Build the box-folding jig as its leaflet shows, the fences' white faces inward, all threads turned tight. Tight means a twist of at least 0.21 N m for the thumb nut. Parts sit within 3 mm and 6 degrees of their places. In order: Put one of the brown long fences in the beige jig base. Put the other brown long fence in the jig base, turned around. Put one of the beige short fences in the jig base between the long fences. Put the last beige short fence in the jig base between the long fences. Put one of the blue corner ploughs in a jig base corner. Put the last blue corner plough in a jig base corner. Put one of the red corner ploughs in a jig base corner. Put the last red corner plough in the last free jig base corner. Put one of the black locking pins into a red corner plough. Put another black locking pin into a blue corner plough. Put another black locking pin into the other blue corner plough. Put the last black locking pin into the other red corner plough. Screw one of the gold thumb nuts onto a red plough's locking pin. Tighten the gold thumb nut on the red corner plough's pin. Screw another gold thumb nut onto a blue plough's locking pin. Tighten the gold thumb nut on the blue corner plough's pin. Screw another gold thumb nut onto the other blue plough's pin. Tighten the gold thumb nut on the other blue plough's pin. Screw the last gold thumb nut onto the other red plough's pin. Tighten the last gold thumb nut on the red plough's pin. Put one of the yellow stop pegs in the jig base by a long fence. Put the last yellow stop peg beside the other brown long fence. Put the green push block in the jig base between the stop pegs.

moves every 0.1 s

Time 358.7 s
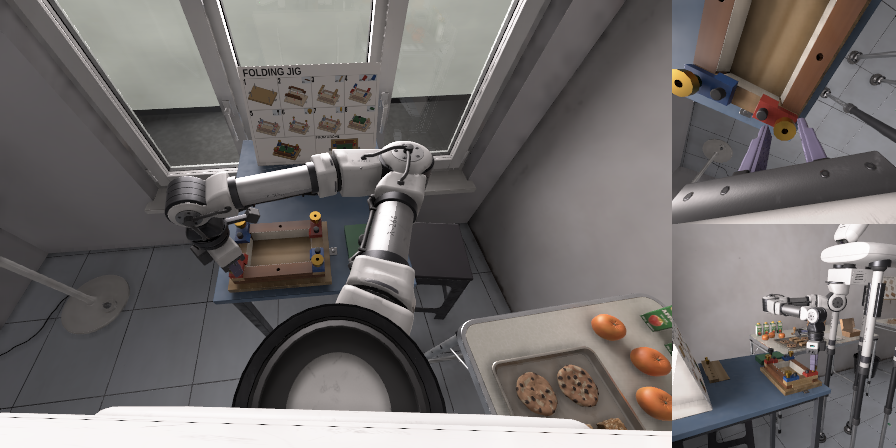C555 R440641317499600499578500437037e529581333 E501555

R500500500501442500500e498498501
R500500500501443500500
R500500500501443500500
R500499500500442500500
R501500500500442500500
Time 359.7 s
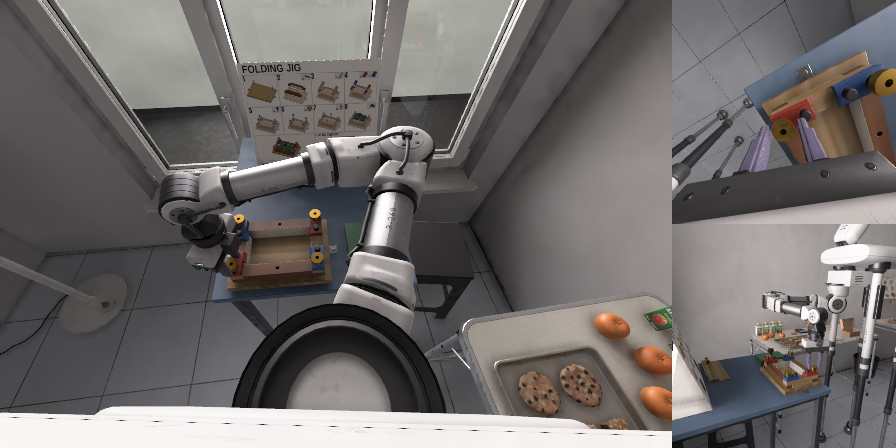C555 R440638317501600500508500600037e527574334 E501555

R500500500500488500500
hold
hold
R500500500500507500477
R500500500500517500500
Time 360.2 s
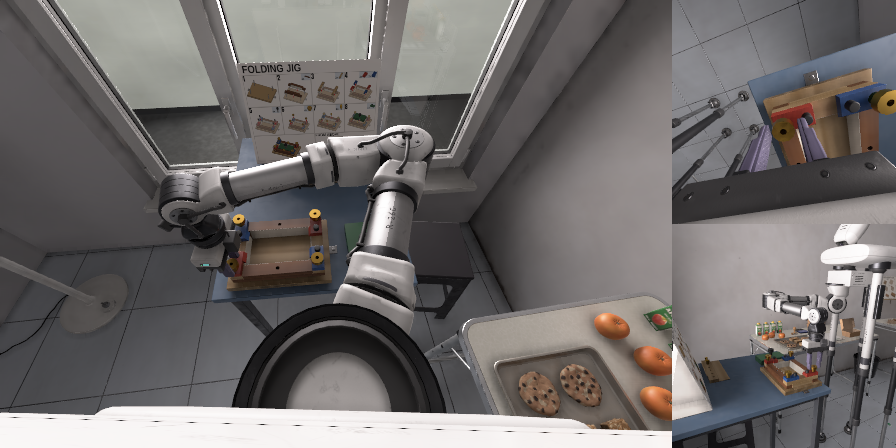C555 R440638317501600500501500600037e527574334 E501555

R500500500500532500500
R500500500499546500500
R500500500499552500500
R500500501499553500500
R500500501499553500500e502511499
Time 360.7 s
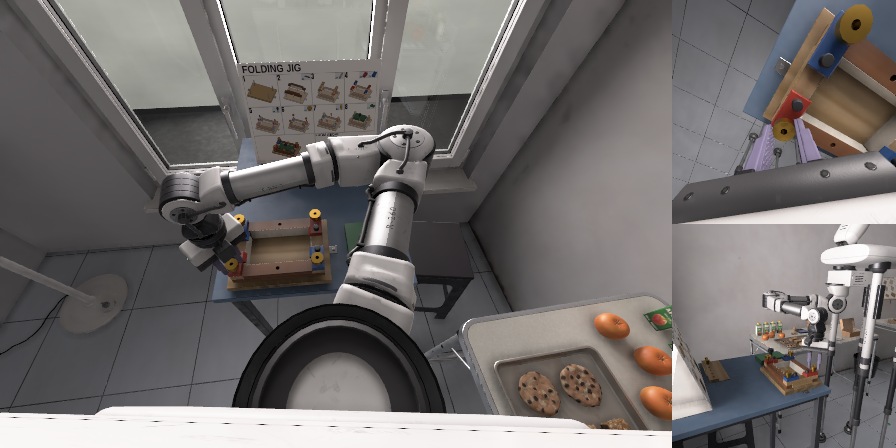C555 R440638317501600499574500567029e528574334 E501555

R500500501499553500500
R500500501500553500500
R499500501500554500500
R499500501499554500500e501506499
R500500501499553500500
